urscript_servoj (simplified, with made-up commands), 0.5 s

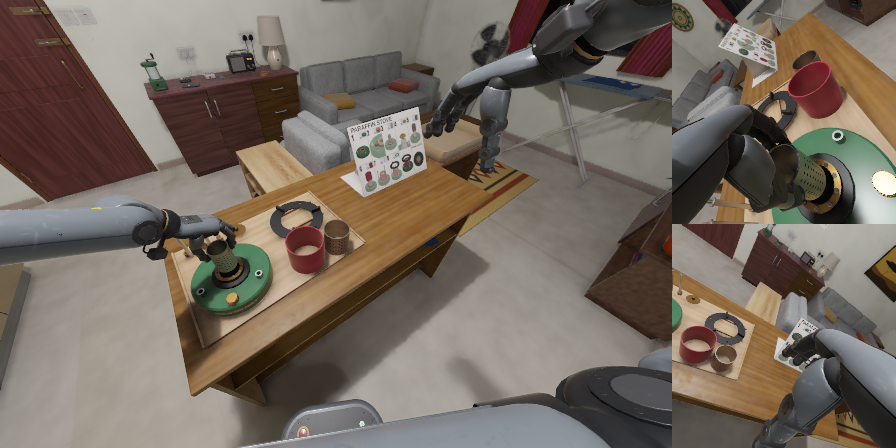R joints 36 91 6 114 -83 91 -157, 438 -243 486, 1 0 -100, 97 25 1, 96, tips 17 -13 122, 29 106 123, 6 107 125, -18 107 121. L joints 108 89 -130 121 104 -18 -12, 527 258 175, 1 1 -100, -67 74 0, 48, tips 17 -12 124, 26 -76 125, 6 -78 124, -13 -42 56. Torso joints 705. Camera 128 -9 660, 68 -8 -73, -12 -99 0
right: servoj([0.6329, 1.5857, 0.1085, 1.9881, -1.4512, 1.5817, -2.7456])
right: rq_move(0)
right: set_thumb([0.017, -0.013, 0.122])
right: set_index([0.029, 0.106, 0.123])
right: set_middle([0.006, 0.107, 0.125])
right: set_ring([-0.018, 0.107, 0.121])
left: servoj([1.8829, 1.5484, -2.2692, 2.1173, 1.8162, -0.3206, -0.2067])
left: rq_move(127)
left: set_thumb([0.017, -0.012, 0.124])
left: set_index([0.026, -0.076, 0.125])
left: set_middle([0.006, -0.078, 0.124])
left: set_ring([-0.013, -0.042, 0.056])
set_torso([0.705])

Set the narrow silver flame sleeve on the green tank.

right: servoj([0.6364, 1.5868, 0.1058, 1.9871, -1.4507, 1.5822, -2.7457])
left: servoj([1.8381, 1.5632, -2.2203, 2.1155, 1.8565, -0.3427, -0.2580])
left: rq_move(165)
left: set_thumb([0.018, -0.028, 0.122])
left: set_index([0.025, -0.067, 0.124])
left: set_middle([0.006, -0.069, 0.123])
left: set_ring([-0.013, -0.042, 0.057])
